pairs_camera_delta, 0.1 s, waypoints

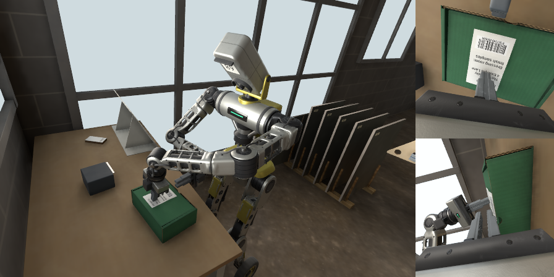R -126 190 947, -75 32 -57, -3 85 52, 12. L -211 233 879, -20 79 58, 63 55 -54, 0. Base. Camera 736, 8 -87 -48

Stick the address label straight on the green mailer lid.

R: position x=+13 y=-40 z=+21 rotation rx=+0.0 ry=+0.2 rz=+0.1 | L: position x=+2 y=-1 z=+2 rotation rx=+0.4 ry=+0.2 rz=+0.6 grip=+1 | base forward=+0 left=+0 turn_left=+0.0
